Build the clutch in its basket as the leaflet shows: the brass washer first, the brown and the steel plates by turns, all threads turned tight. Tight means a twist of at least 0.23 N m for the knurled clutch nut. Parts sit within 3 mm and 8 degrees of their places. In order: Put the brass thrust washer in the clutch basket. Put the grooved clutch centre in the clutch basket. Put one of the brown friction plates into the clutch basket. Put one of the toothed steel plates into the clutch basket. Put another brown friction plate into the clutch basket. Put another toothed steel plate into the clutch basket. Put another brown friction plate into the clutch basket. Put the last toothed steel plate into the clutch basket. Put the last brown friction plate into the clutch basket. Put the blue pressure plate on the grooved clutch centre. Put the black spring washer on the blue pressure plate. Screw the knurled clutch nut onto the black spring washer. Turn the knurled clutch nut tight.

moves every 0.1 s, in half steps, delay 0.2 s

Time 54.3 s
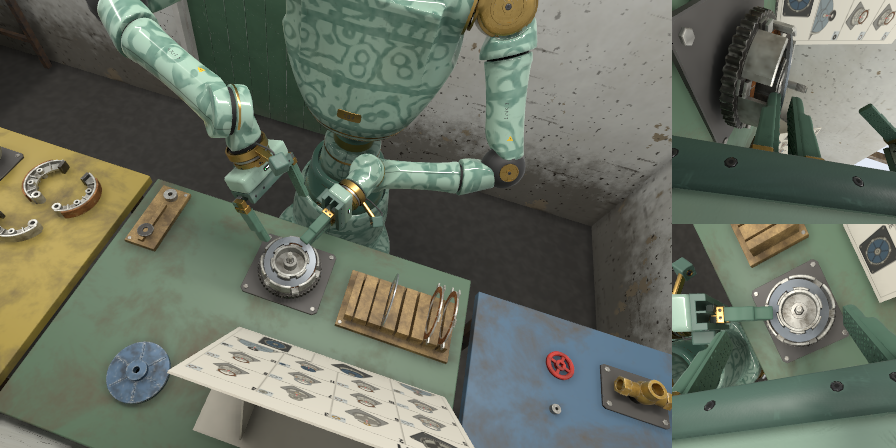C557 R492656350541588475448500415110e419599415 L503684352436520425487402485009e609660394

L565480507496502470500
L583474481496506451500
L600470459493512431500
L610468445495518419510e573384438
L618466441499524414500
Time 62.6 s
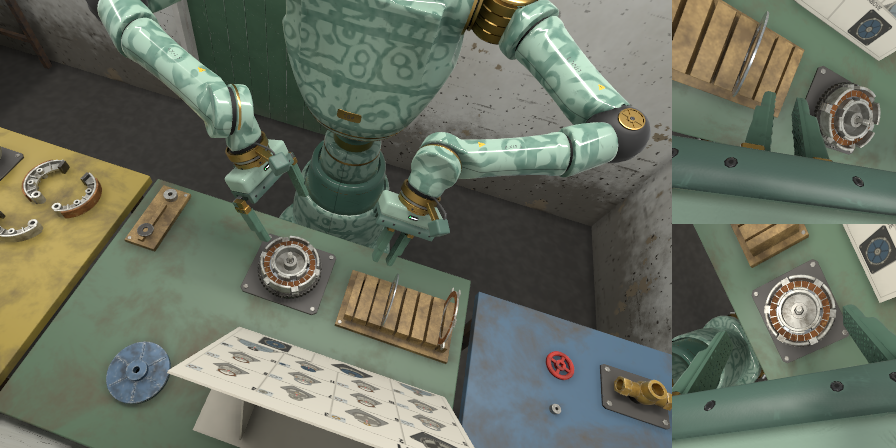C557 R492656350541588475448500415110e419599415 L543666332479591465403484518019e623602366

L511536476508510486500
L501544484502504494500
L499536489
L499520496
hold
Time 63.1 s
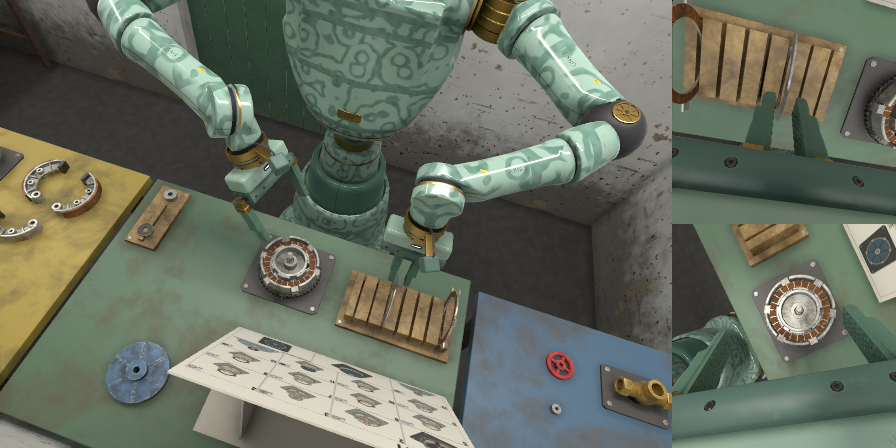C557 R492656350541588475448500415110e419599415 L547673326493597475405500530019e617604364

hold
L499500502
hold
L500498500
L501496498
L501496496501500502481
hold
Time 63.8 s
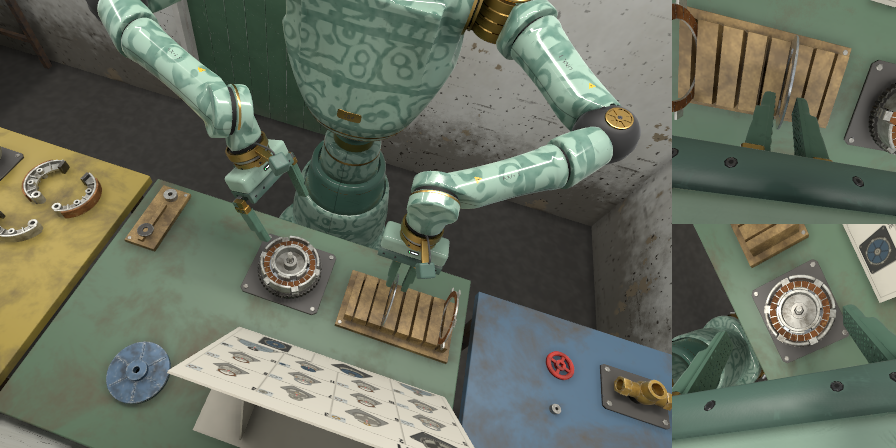C557 R492656350541588475448500415110e419599415 L547674325493597475405501530019e617605363

hold
hold
L502490501
L502478501
L498456501498498501500
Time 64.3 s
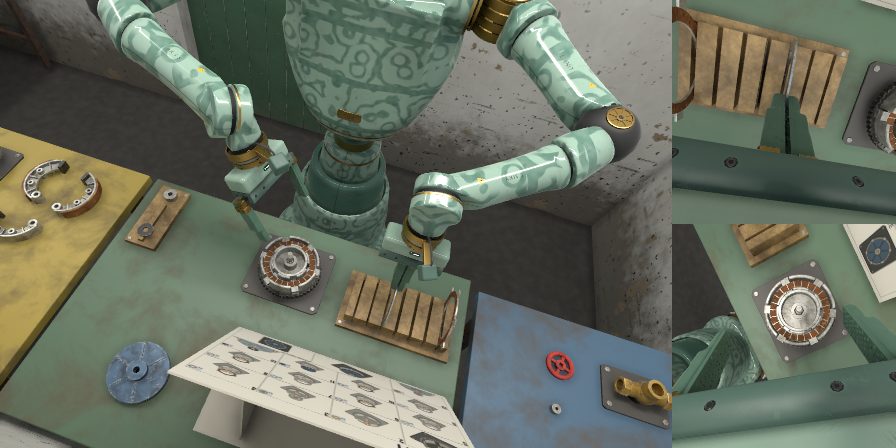C557 R492656350541588475448500415110e419599415 L547674325491597476405499530002e617604364

L493436504495494503500
L478434512490486514500
L457450525483474528500
L440470534477462541500
L425488540473456555500
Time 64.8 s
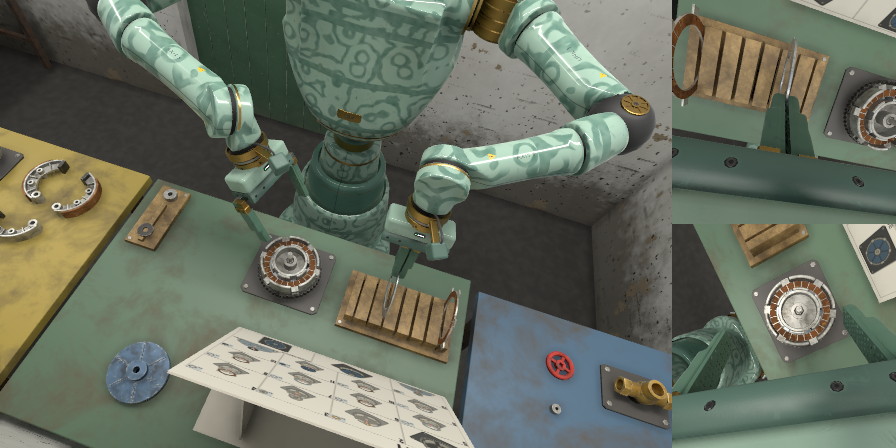C557 R492656350541588475448500415110e419599415 L542660327485593467402491520002e620599364

L418500544474454565500
L415508548479458571500
L417512546482462576500
L422520546485466579500
L426526545489470580500
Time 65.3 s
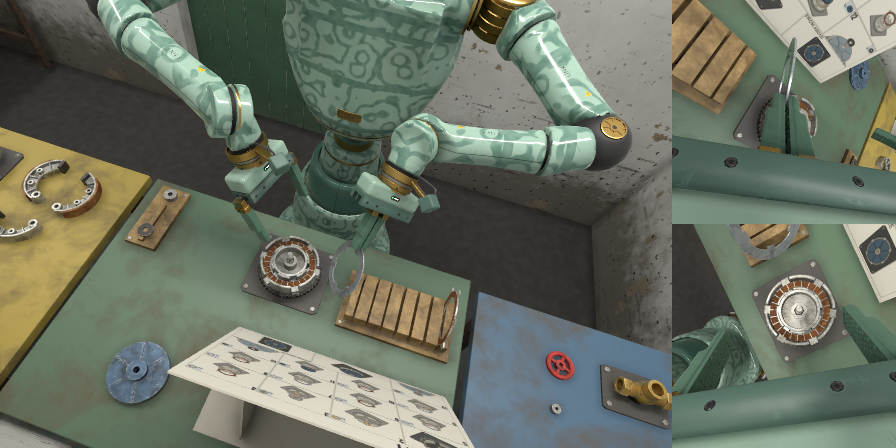C557 R492656350541588475448500415110e419599415 L522661339456566439421439491002e617616366

L428530545491476581500e466628552
L437534542492482575500e464610556
L452538536494488561500e469588554
L467538526496494543500
L483530516498498522500
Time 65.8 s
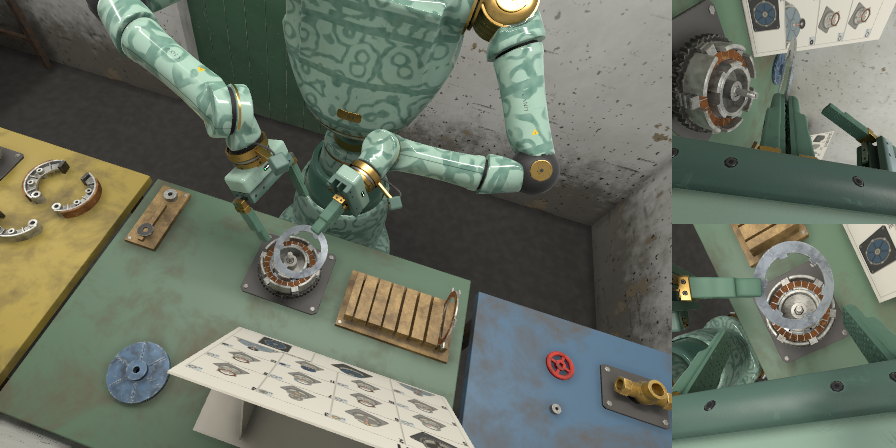C557 R492656350541588475448500415110e419599415 L504669349439524425479403486002e608645378

L493520508499500510500
hold
hold
hold
L501508498
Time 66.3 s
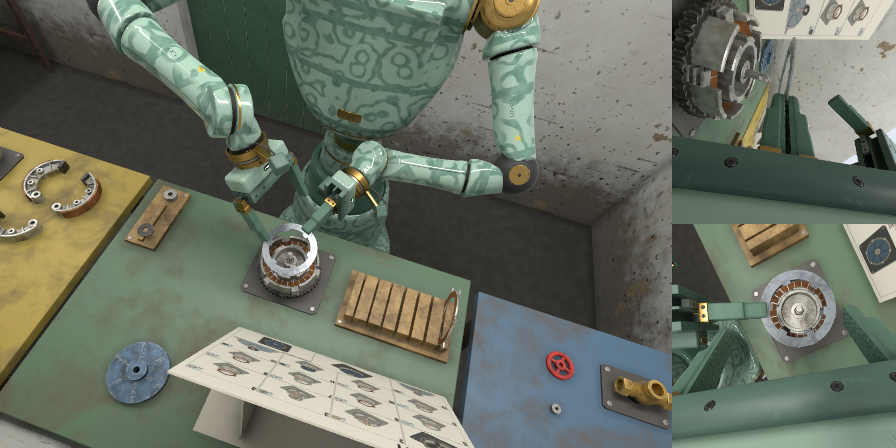C557 R492656350541588475448500415110e419599415 L502673351437517424490401487002e606650382

L501518498
L501530498498502499500
L502538501
L502538501
L502530501
L500522500
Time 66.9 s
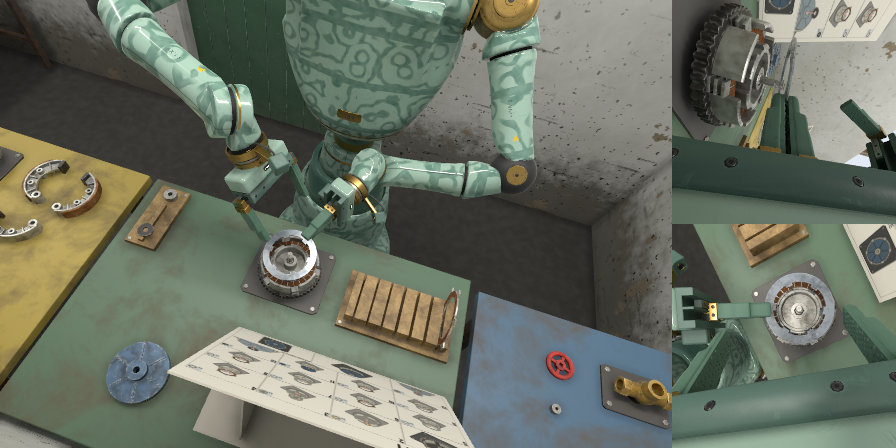C557 R492656350541588475448500415110e419599415 L502680351436516425489401487002e606652383

L499514502
hold
hold
hold
L500500500500500500510
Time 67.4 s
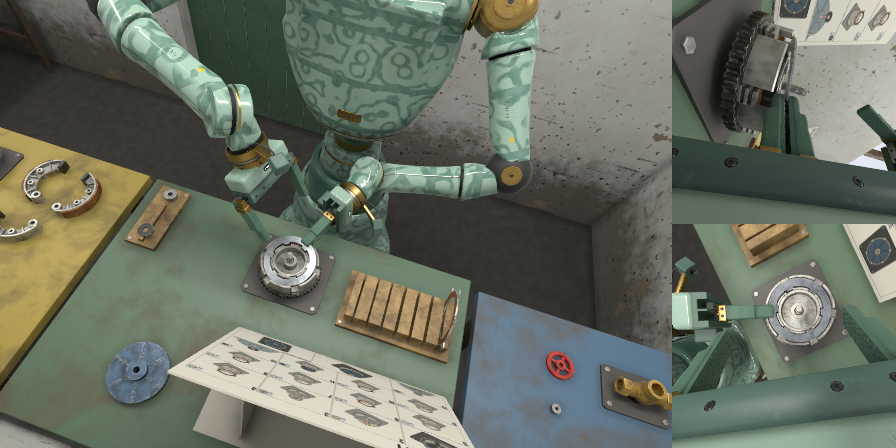C557 R492656350541588475448500415110e419599415 L502685351436517425489401487002e605653384

L500500500500500500508
hold
hold
L503502503e502494494
L508500509
L517496520
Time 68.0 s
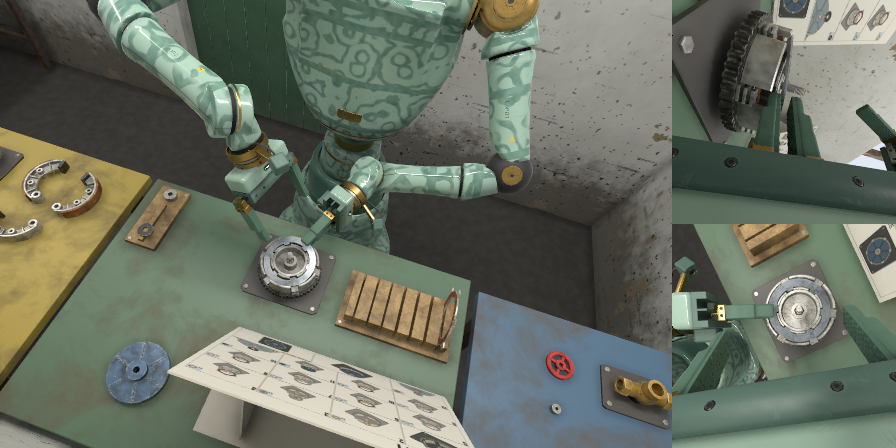C557 R492656351541588475448500415110e419599415 L502684351436516425489401488009e605653384

L530492532501500498500
L545488530499502489500
L559482513499502477500
L574478489497502460500
L591474467494506442500e571416465
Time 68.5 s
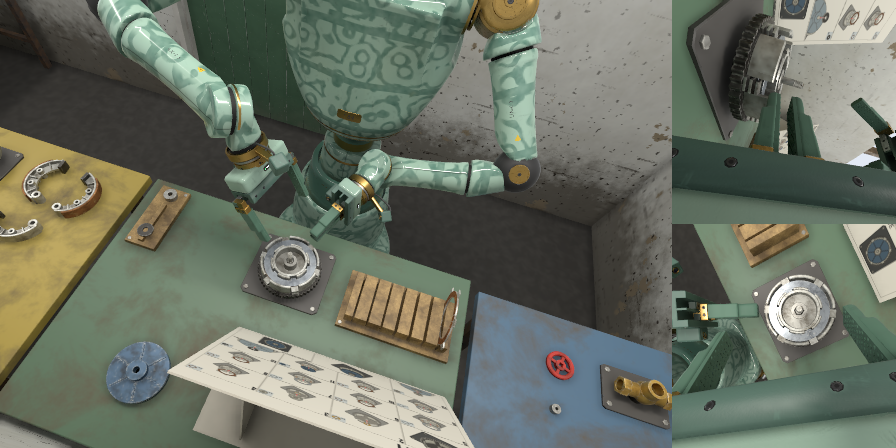C557 R492656351541588475448500415110e419599415 L510682356437520425484402488009e614650385

L606472452493512431510e575390460
L613470444497516426500e575376466
L613470444499520425500
L613466444501524425500
L617466443506528425500
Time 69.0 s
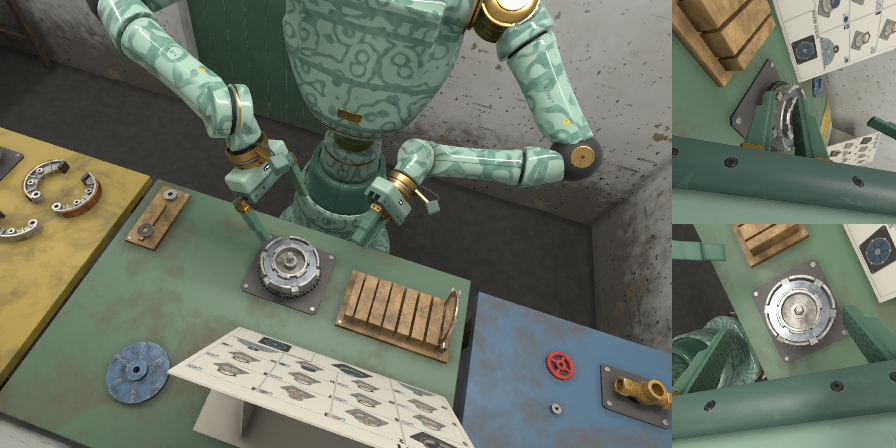C557 R492656350541588475448500415110e419599415 L535676346450549429434425495019e633624377

L617466445509530428500
L614468446512534433500
L608470447514536438500
L588480451513532450500
L561498458511524464500
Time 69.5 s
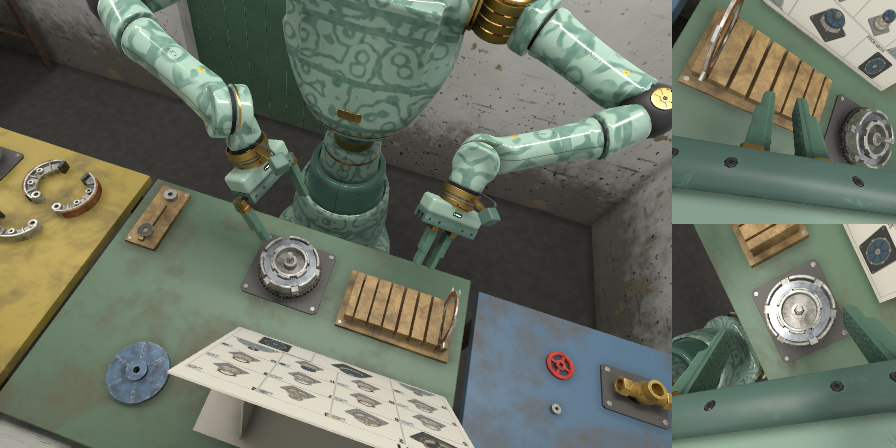C557 R492656350541588475448500415110e419599415 L565667331474578443404479516019e646600383

L534520464509514478500
L512536468
L499538475
L496528484e484504485
L496516493
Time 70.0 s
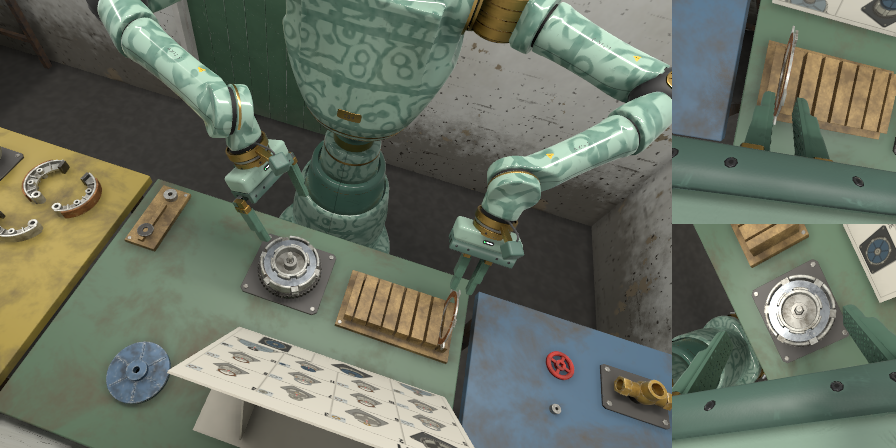C557 R492656350541588475448500415110e419599415 L576671321485587453404500530019e643599380

L497504497498500499500
hold
hold
L502500501500500500481
hold
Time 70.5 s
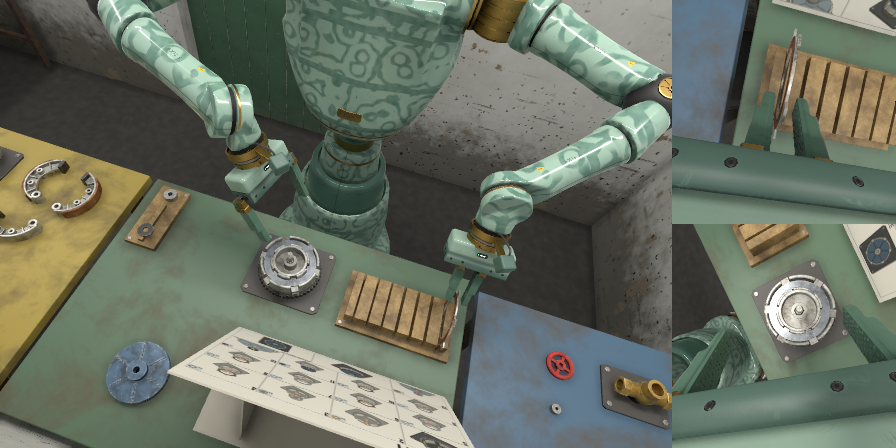C557 R492656350541588475448500415110e419599415 L575674319485587452404500529019e641599378

hold
hold
L500496500
L500484500
L499468502
L493444504499498504500
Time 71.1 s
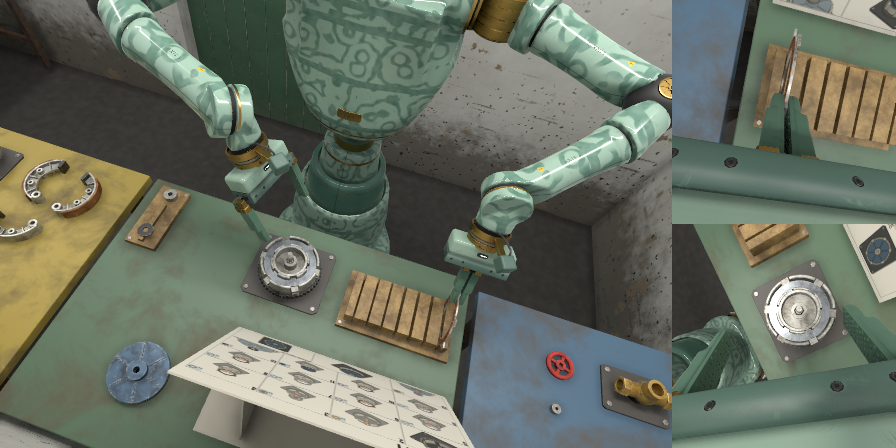C557 R492656350541588475448500415110e419599415 L576674319485587452404500530003e642599379

L479428508497494512500
L448438522494486527500
L419458532492478541500
L394482541490472555500
L377498547491470566500
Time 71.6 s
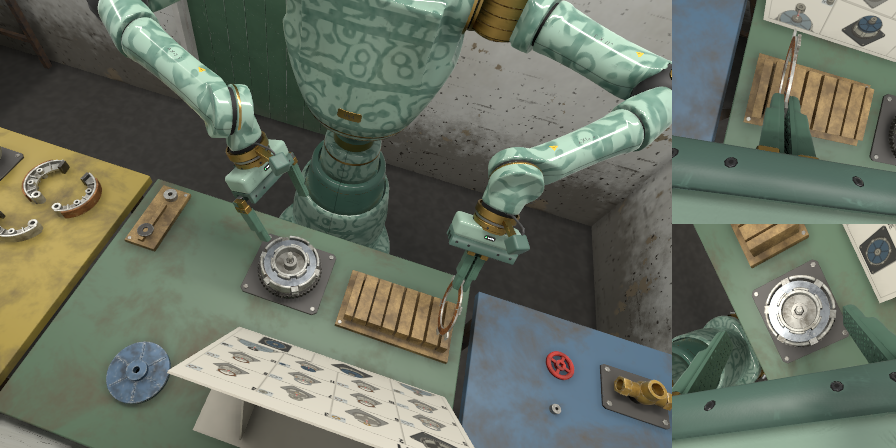C557 R492656350541588475448500415110e419599415 L568660322478582448403488522003e643596380

L371510553493470573500e461562470
L371516555497474574500
L373518554501480575500
L375520555504482578500
L377524555506486579500
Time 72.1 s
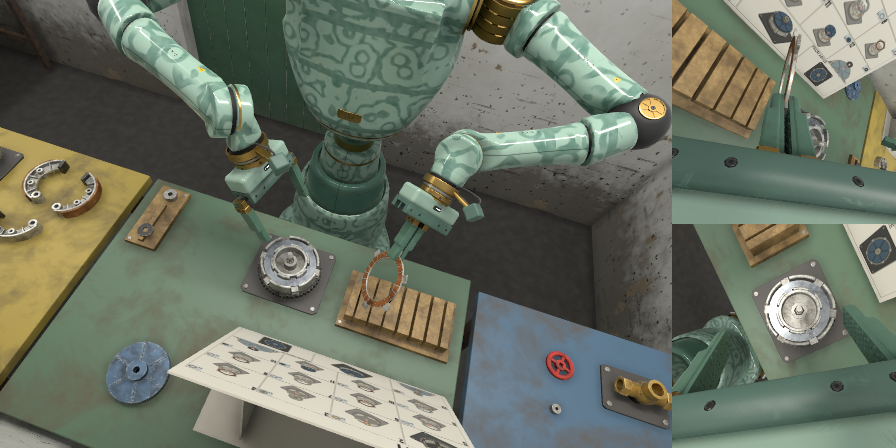C557 R492656350541588475448500415110e419599415 L536661335450557435424435501003e632614373

L385526551507490575500e430626525
L403528544508496563500
L427532537507498548500
L455530524504500528500
L477524514502500515500
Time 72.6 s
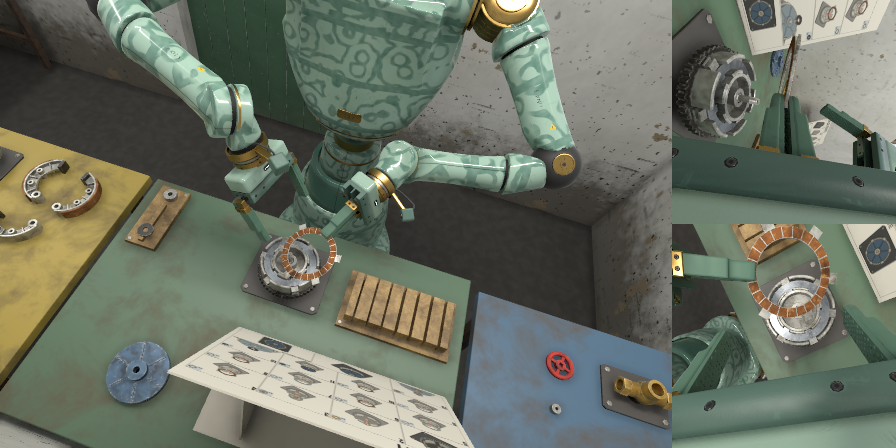C557 R492656350541588475448500415110e419599415 L507668347430523433478403490003e615644379

L492514506
hold
hold
hold
L500508500500502500500
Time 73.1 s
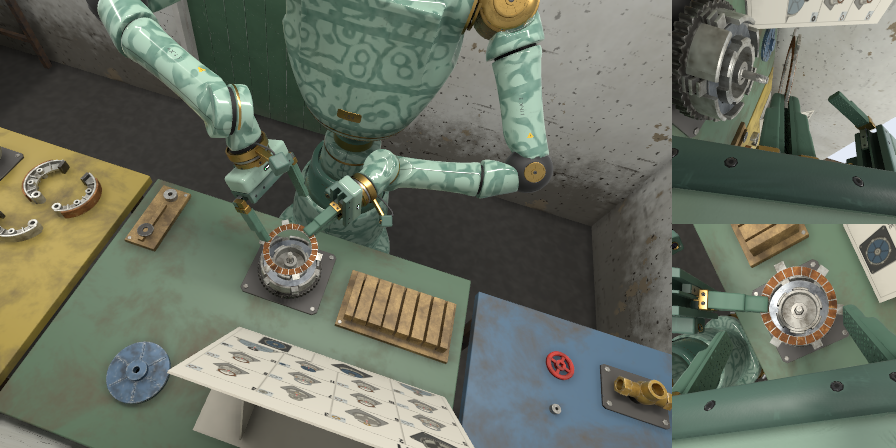C557 R492656350541588475448500415110e419599415 L503673350428517433487401489003e613648382

L500518500
L501530502
L501540502
L499540502500502500500
L499532502e493506504
L499522502e494504500
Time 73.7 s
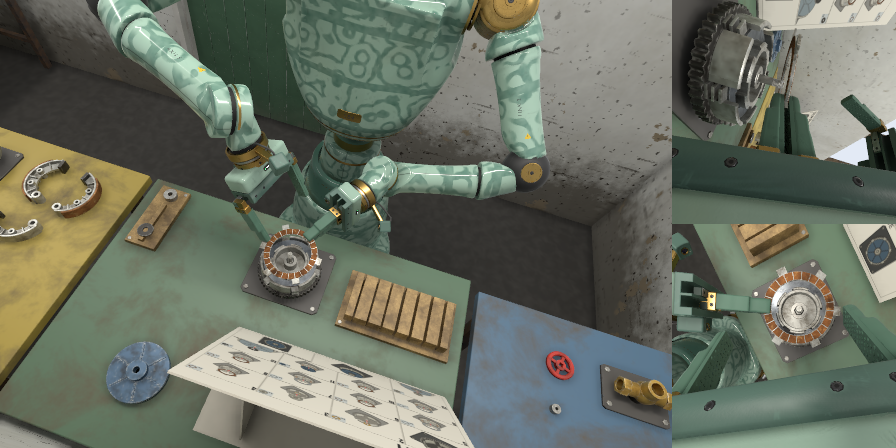C557 R492656350541588475448500415110e419599415 L503680350427517434487401489003e612651384

L500514500e496504501
L502508501e498504501
hold
hold
hold
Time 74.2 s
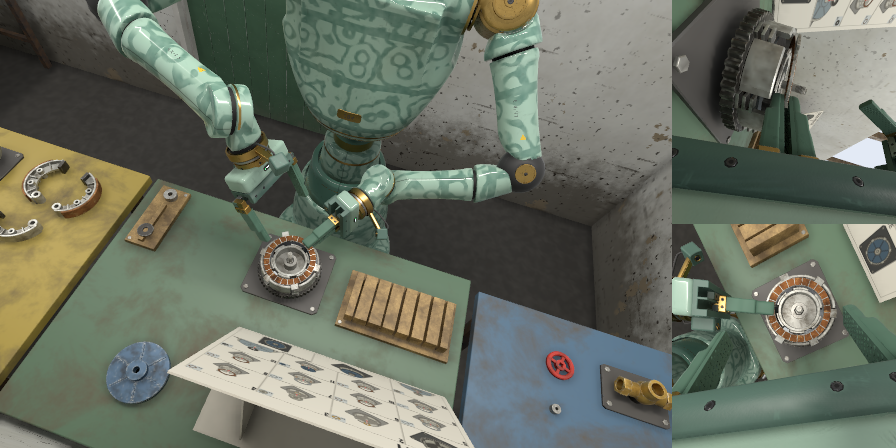C557 R492656350541588475448500415110e419599415 L503685350427517434487401489003e611651384

R502486507 L500498500499500502510
R504466514 L499498502499500502507
R508438523 L505498506
R509416532 L512498514
R510410536 L526490524
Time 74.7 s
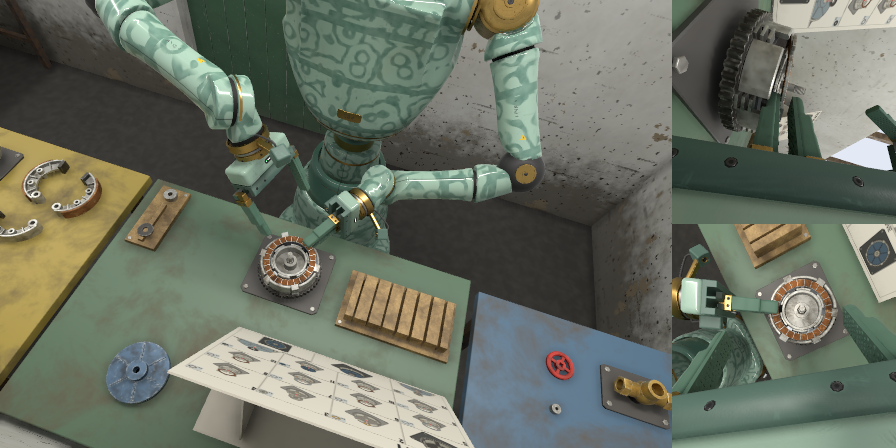C557 R493649353541588475448500415110e418595416 L503684350427516434488401489010e611652384

R511420533 L537484530
R508444523 L547468524
R504464514502500501500 L554450514
R502484507 L563428500e566446495
L568412489500500500534
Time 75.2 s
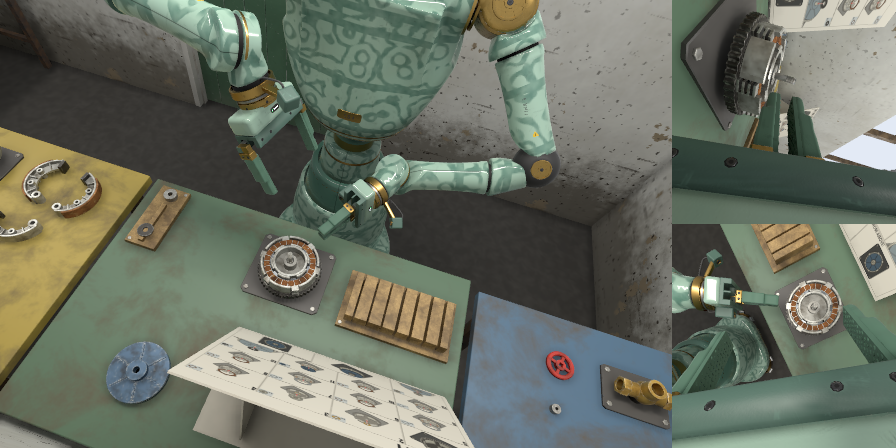C557 R495632360541588475448500415110e416586419 L513678356427517434488401488010e622648387

L563412483
L555422485
R500498500 L539442489
L525462493
hold
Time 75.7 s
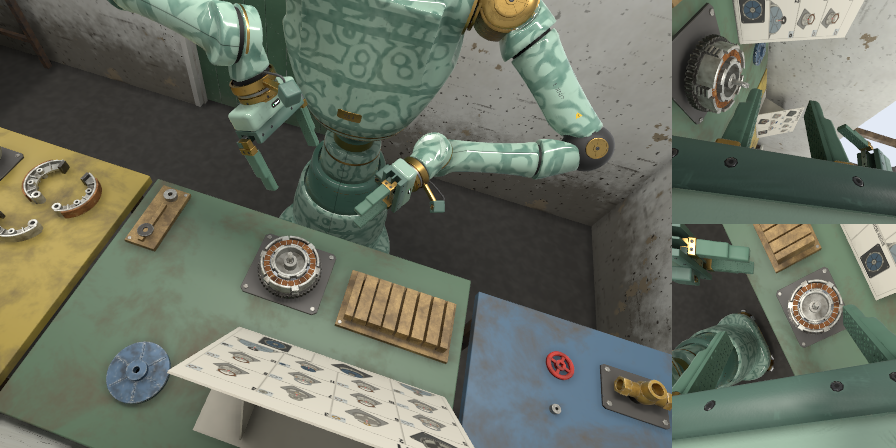C557 R495631360541588475448500415110e416586419 L528658353427517434488401488044e639632387

L502494499498500499500
hold
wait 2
B502500500
B506500500
B511500500
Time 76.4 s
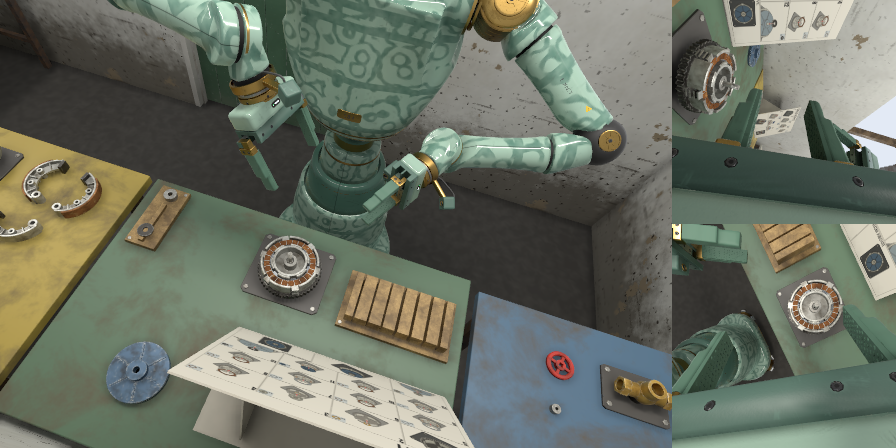C557 R495631360541588475448500415110e416586419 L530656352427517434487401489044e640630387

B516500500
B519499500
B522499500
B525499500
B527500500
